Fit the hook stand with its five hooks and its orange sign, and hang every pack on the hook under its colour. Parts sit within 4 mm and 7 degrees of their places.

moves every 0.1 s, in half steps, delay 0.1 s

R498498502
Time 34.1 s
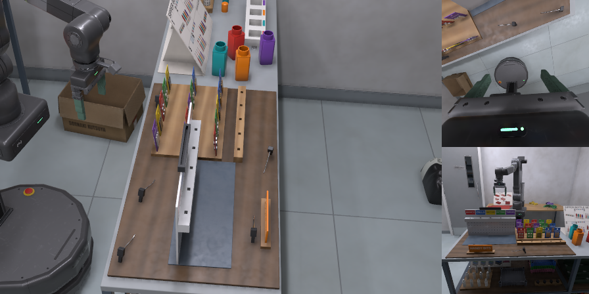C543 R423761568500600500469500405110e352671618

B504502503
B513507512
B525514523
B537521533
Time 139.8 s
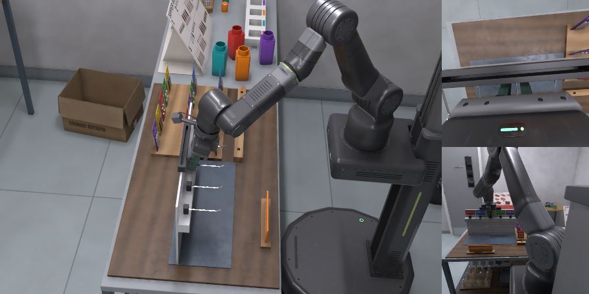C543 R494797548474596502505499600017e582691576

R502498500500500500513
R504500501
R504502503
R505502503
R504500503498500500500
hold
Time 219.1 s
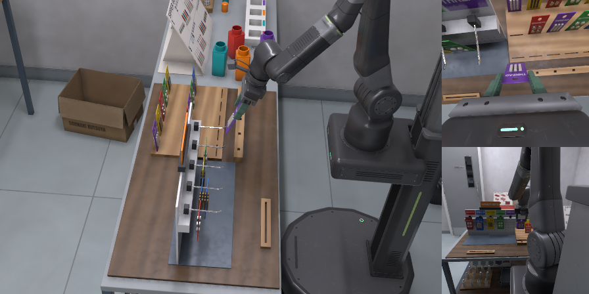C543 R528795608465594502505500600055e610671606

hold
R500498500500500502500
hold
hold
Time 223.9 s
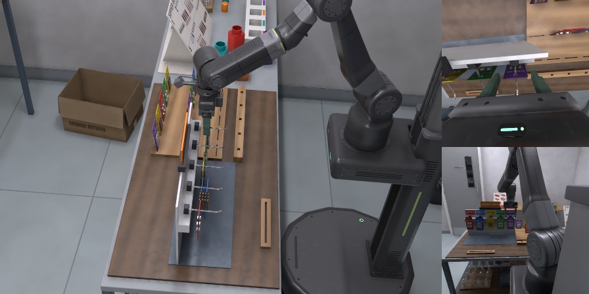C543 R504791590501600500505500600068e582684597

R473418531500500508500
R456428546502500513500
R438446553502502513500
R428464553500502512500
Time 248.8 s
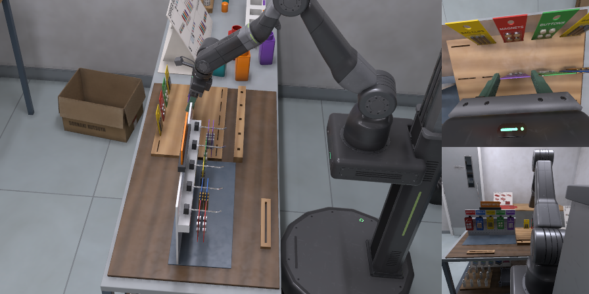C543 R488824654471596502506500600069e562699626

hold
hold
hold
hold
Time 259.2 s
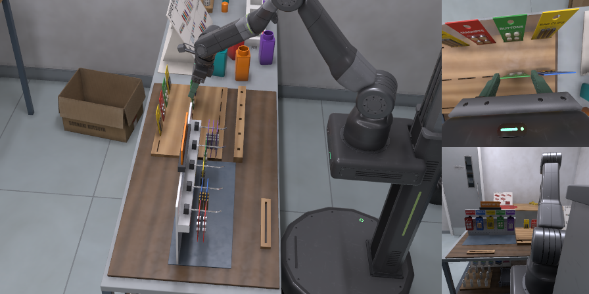C543 R489824673471596502506500600068e562702637

R500496500500500500483
R500498500
hold
hold
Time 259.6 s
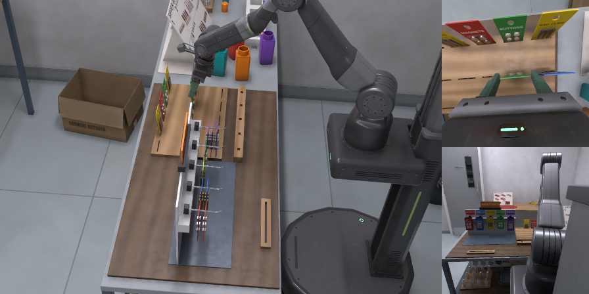C543 R489824674471596502506500600068e562702637

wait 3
R502498498500500500495
hold
hold
R500476498
R502454492
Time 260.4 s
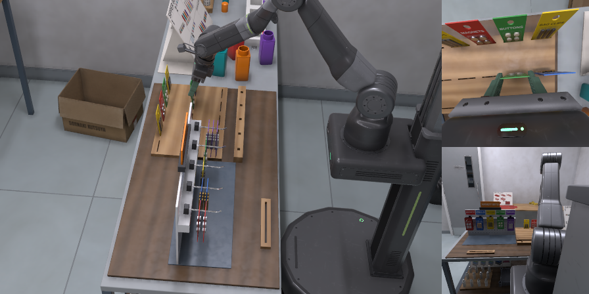C543 R489822674471596502506500600055e563701637

R518450469500500502500
R540458443
R554466425502500502500
R559474418502500502500
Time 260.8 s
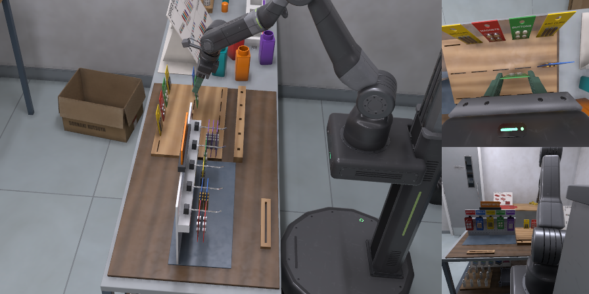C543 R496813663469595502506499600055e571691630

R562478417500500502500
R563478419499498504500
R563478419
R561478418500500502500
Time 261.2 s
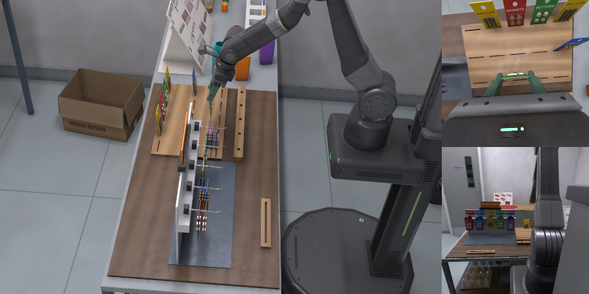C543 R509809645467594502505499600055e583682620

R559478418500500502500
R560478416499500504500
R560478416
R558478416
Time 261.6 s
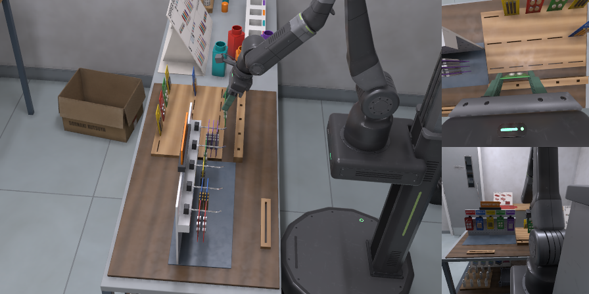C543 R522804627465594503506499600055e596675611

R546480411499498504500
R533482407
R516482401497500504500
R502480400497500504500
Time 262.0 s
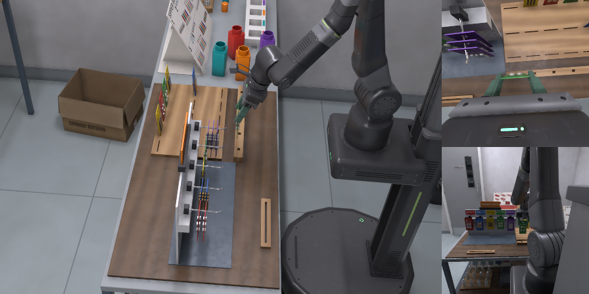C543 R529800607463593503505499600055e606672604

R496480409499500504500
R493482423499500504500
R495486444
R497492465500498502500
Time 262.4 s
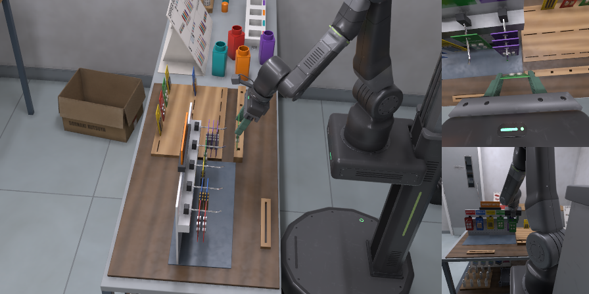C543 R528796590460592503506500600055e609672600

R496494479
R498496487
hold
hold
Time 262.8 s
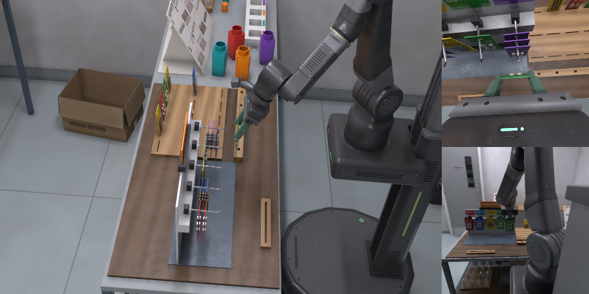C543 R528795587460592502505500600055e609672599

hold
hold
R500498500
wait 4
R502500502
R501500504
R501500504
hold
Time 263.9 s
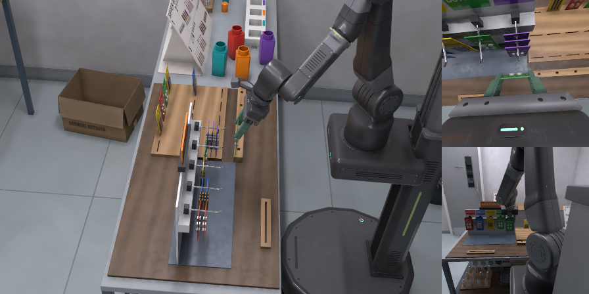C543 R527795587460592502505500600055e609672599

hold
R498502479
R495506454
R490510431
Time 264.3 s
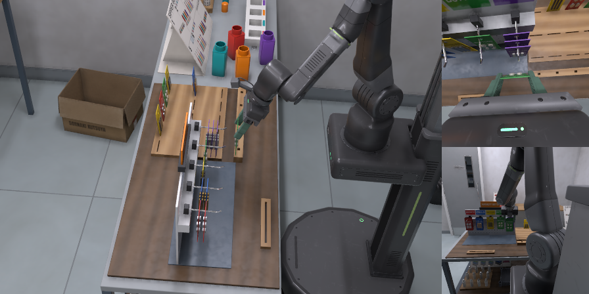C543 R527796584460592502505500600055e608673596

R484512419498500502500
R474512436
R463510462
R460510486
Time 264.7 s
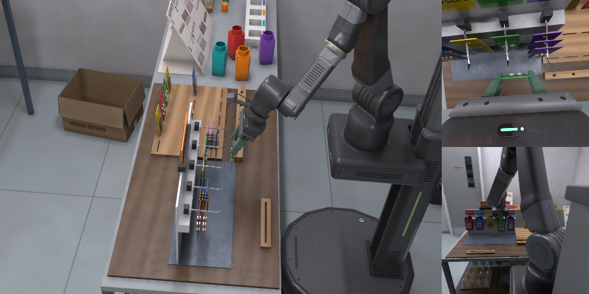C543 R522799569459591502505500600055e601677589

R464510499
R462506505
R460502504
R462500505
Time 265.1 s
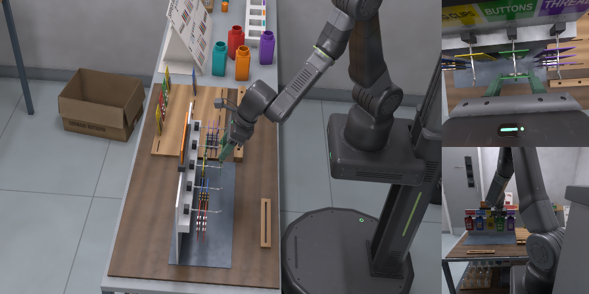C543 R513801568459591501505501600055e595680587

R467498503
R481500502
R496504501500500500514
hold
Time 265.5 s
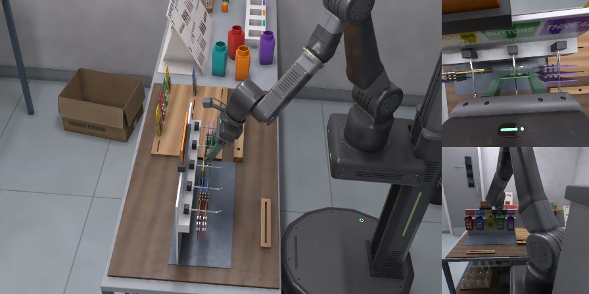C543 R507801569459591501505500600055e591681586

R502498502
hold
hold
hold
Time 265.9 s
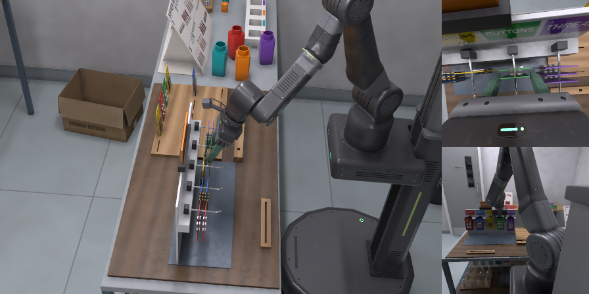C543 R507801569459591501505501600069e591681586

hold
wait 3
R512478500
R522456504
R527440518
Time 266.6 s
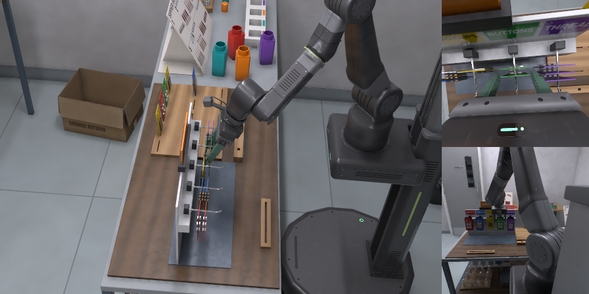C543 R509797569459591501505501600069e596679588

R525438538
R515454568
R501474594
R493486605
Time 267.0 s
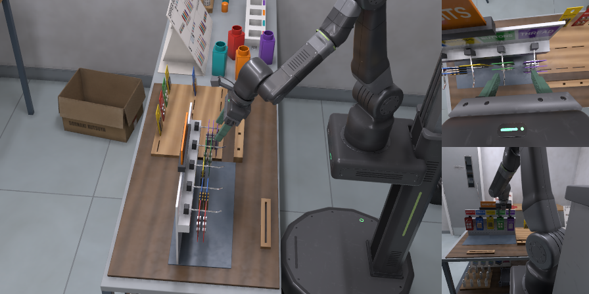C543 R512787582459591501505501600069e604674597

R493490607
R491500604500502498500
R489508604
R485516603
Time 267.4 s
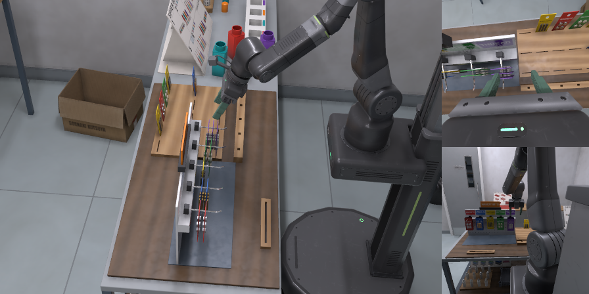C543 R510787605460592501505501600069e603673605

R485520603
R486524601
R486526601
R486526601
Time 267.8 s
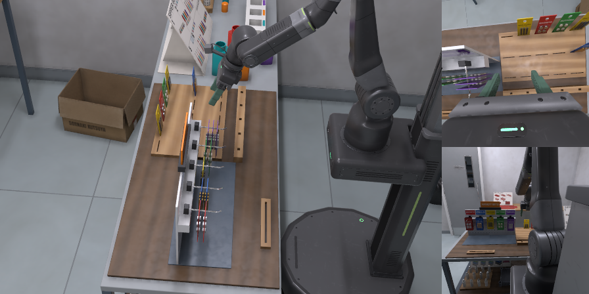C543 R507792627460592501505501600069e596676612

R486526601
R486524601
R486526599
R486526599
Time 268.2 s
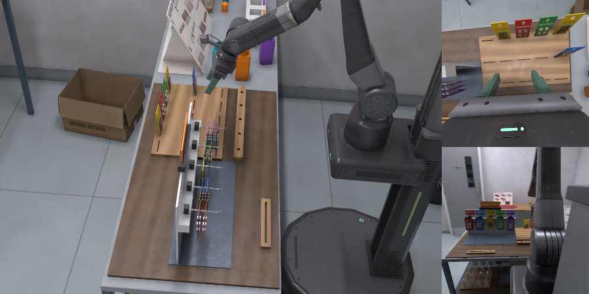C543 R503798649460592501505501600069e588680622

R486526599502502498500
R486524599
R486526599
R486526599
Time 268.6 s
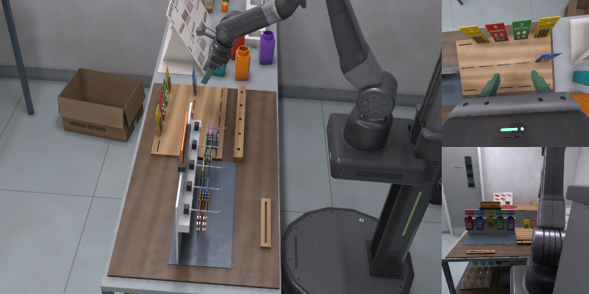C543 R500804671461592502506501600069e579686633

R487524595
R490520580
R493516564
R496508542
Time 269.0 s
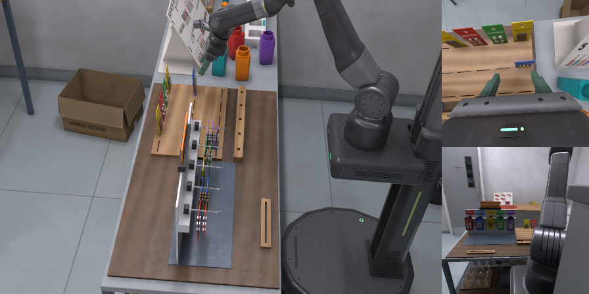C543 R497809690461592502506501600069e574693644

R497504524
R500502510
R499500504
R500498502
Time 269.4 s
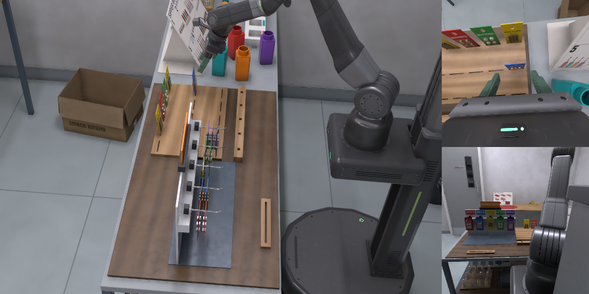C543 R496810693461592502506500600069e573695646

hold
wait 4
R503498496
R503496495
hold
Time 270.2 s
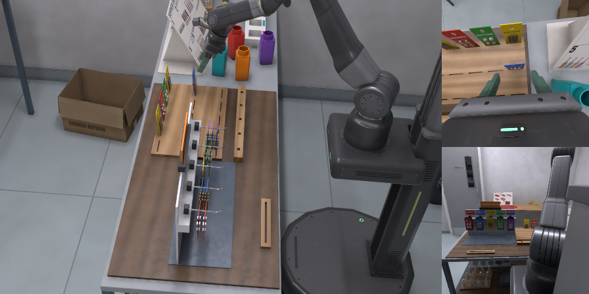C543 R497810693461592502506500600069e573695646

hold
hold
R493516496
R484536497
R480546498
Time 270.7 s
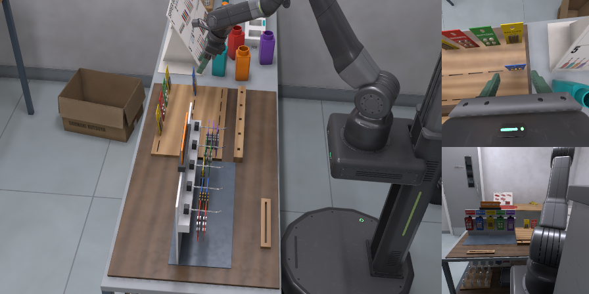C543 R495814693461592502506500600069e570698647

R480546500
R484540499
R488532500
R494516499
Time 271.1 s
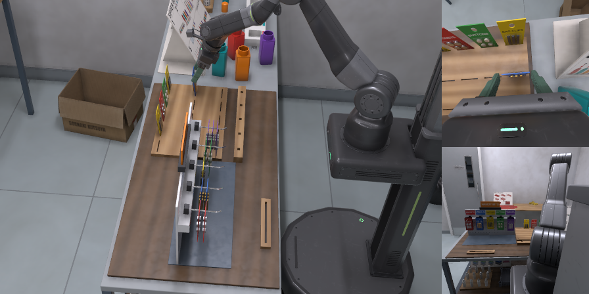C543 R491823693461592502506500600069e565704649

hold
hold
R502496498500500500483
hold
hold
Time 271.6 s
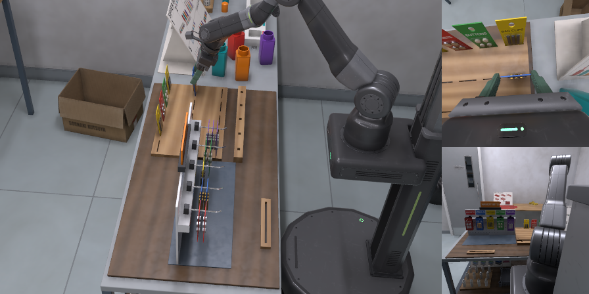C543 R490824693461592502506500600069e564704649

hold
hold
R500500498500500500495
hold
hold
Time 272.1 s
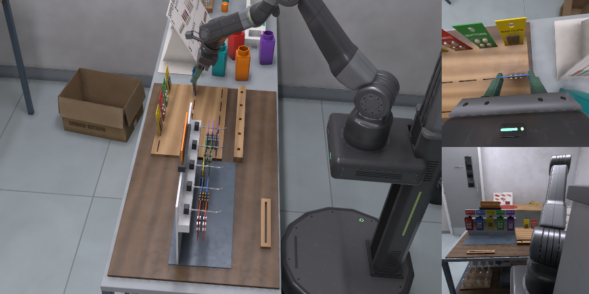C543 R490824693461592502506500600054e564705649

R498474498
R500452490502500498500
R518454461507504485500
R541472429511508474500
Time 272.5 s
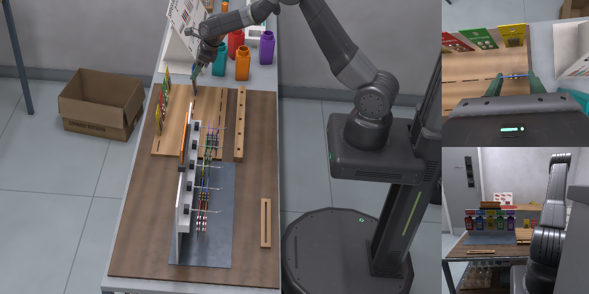C543 R491818692463593503506499600054e567700645

R551478410517510469500
R554476405518510471500
R550472404521508478500
R546468405523506486500
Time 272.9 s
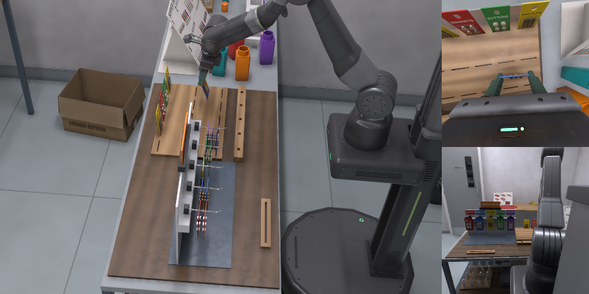C543 R501813673484597517512485598054e571692628

R541466406522502494500
R539464406519498498500
R540464404516496503500
R538468404513496507500
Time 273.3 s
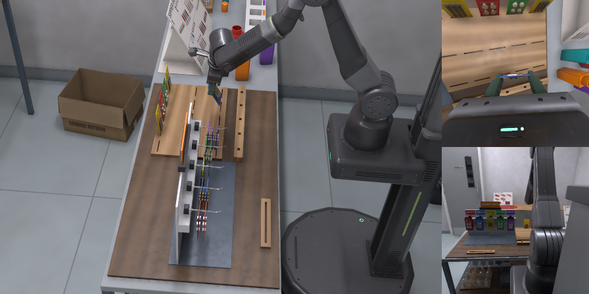C543 R509805652488594532511469594054e580684614

R538470402510494510500
R538474402505490513500
R539476400501488515500
R539480398497490516500
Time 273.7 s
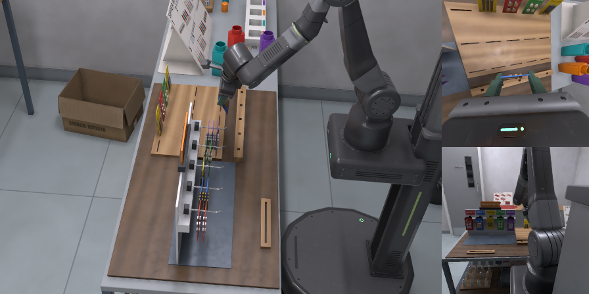C543 R517799630478590538509463593054e592678604

R539484398493490515500
R539488396489488514500
R534490393487490516500
R530492390483490515500
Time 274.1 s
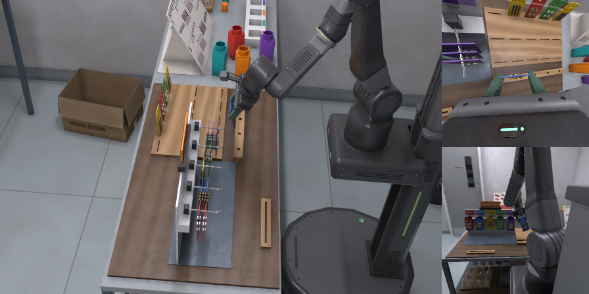C543 R525796607465588531505468595054e604674599

R523496388479492512500
R515496387477494512500
R505498385475498511500
R497498383474500509500
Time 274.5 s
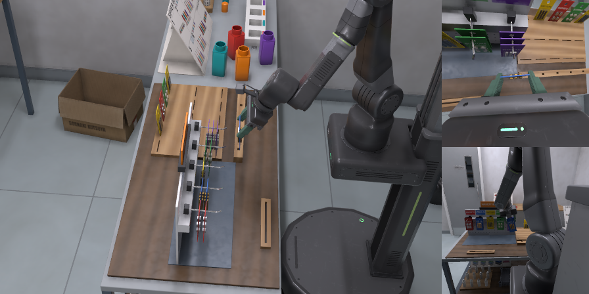C543 R530795583454587517503483598054e609673594

R489500383476500505500
R484500389481502504500
R484502397487502504500
R488502410493500503500
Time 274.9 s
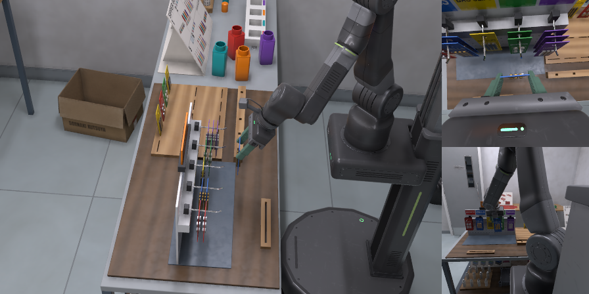C543 R527795558451587504505498600054e607676585

R491500435
R494500458
R498500479498500500500
R500500490
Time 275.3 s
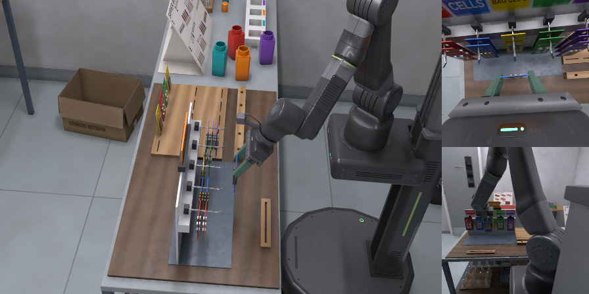C543 R526795545450587503505499600054e605678579

R501498496
hold
hold
hold
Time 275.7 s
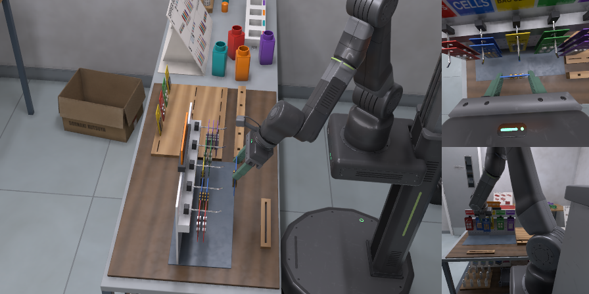C543 R525795544450587503505500600054e605678579

hold
hold
hold
R501500506
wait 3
R496502479
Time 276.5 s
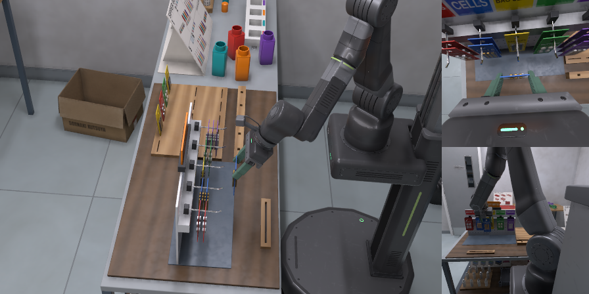C543 R525795544450587503505500600054e605678579

R491506451
R486510426
R482512419498500502500
R469512443
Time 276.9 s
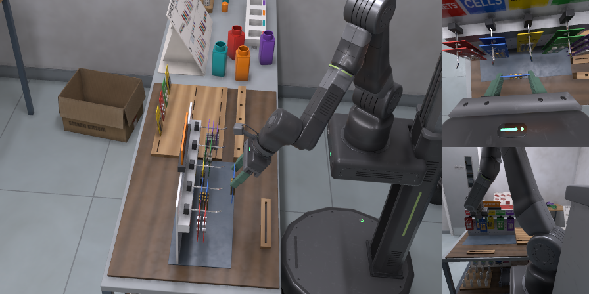C543 R523797532450587503505500600054e601683570

R458510475
R456508497498500500500
R461508502
R469504502
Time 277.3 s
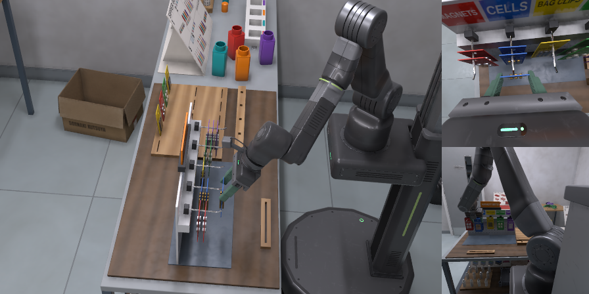C543 R514800527450587502505501600054e595687566

R478500500
R486500499
R494502501
hold
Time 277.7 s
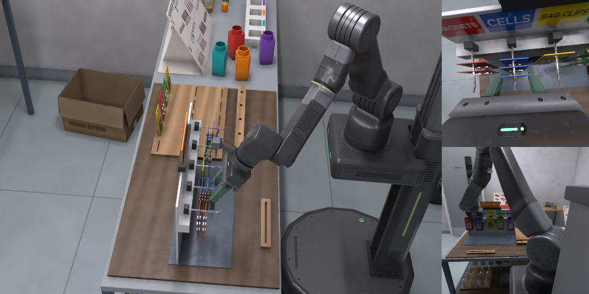C543 R509801526450587502505501600054e593689566

hold
R502498502
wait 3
R502500502500500500514
hold
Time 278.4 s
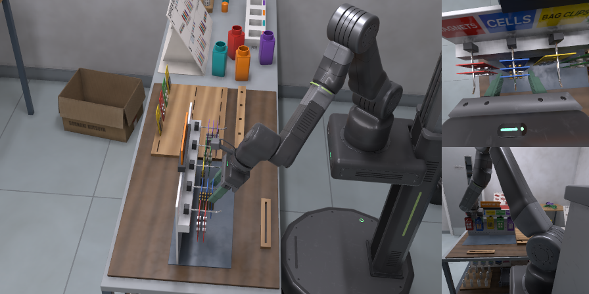C543 R509801526450587502505501600054e593689566

hold
hold
hold
hold
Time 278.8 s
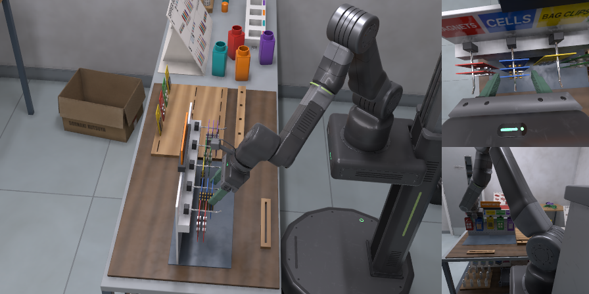C543 R509801526450587502505501600068e593689565

hold
hold
hold
hold
R502498502500500500483
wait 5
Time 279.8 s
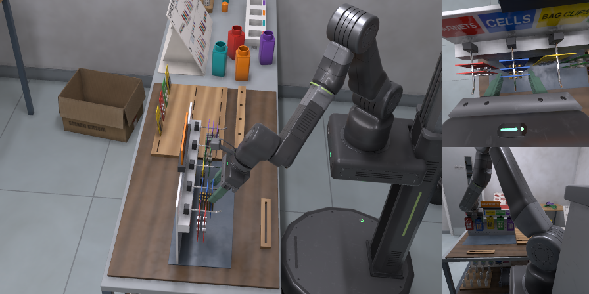C543 R509801526450587502505501600055e593689565

hold
R502498500500500500495
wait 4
R502496502
hold
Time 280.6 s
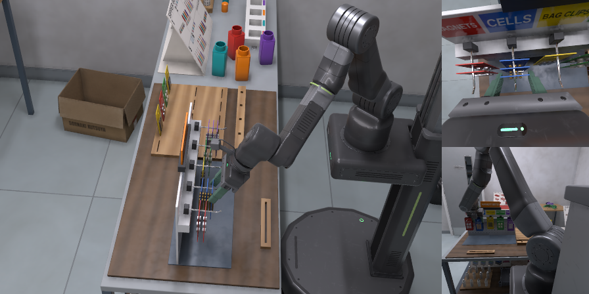C543 R509801526450587502505501600054e593689565

R504498503
hold
R502500502500500500514
hold
hold
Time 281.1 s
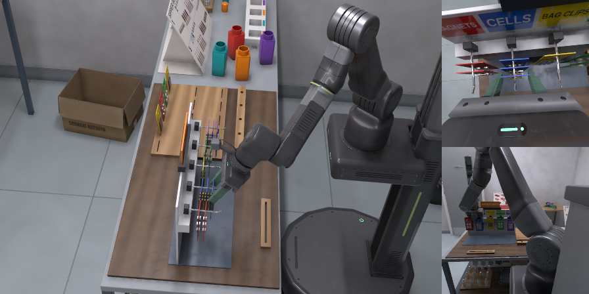C543 R509801526450587502505501600054e593689565

hold
hold
hold
hold
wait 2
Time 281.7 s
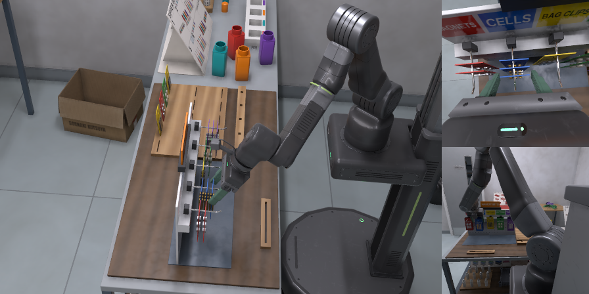C543 R509801526450587502505501600068e593689565

hold
R514478501
R526456503
R529440520
R520440541
R502452570500500498500
